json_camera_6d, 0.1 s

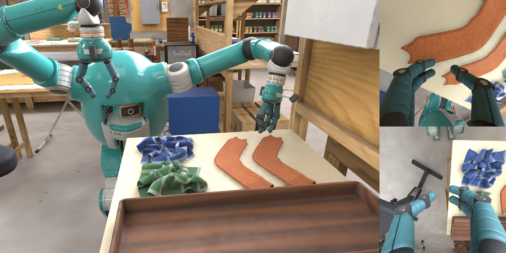R -253 -97 772, 1 92 39, 98 -8 16, 24, tips 0 -22 145, 12 20 146, -12 20 146. L 251 4 911, -16 96 24, -65 8 -76, 29, tips 0 24 146, 12 -23 147, -12 -23 147. Base. Camera 1219, -1 -92 -39
{"right": {"position": [-0.253, -0.097, 0.772], "rotation": [-0.177, -0.380, 0.908, 0.984, -0.079, 0.159], "gripper": 0.024, "thumb": [0.000, -0.022, 0.145], "index": [0.012, 0.020, 0.146], "middle": [-0.012, 0.020, 0.146]}, "left": {"position": [0.251, 0.004, 0.911], "rotation": [0.743, 0.276, -0.610, -0.650, 0.077, -0.756], "gripper": 0.029, "thumb": [0.000, 0.024, 0.146], "index": [0.012, -0.023, 0.147], "middle": [-0.012, -0.023, 0.147]}, "base": [0.000, 0.000, 0.000]}

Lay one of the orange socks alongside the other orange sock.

{"right": {"position": [-0.253, -0.097, 0.772], "rotation": [-0.177, -0.381, 0.908, 0.984, -0.079, 0.159], "gripper": 0.025, "thumb": [0.000, -0.022, 0.145], "index": [0.012, 0.020, 0.146], "middle": [-0.012, 0.020, 0.146]}, "left": {"position": [0.267, 0.002, 0.922], "rotation": [0.808, 0.219, -0.546, -0.577, 0.110, -0.809], "gripper": 0.030, "thumb": [0.000, 0.024, 0.146], "index": [0.012, -0.023, 0.147], "middle": [-0.012, -0.023, 0.147]}, "base": [0.000, 0.000, 0.000]}
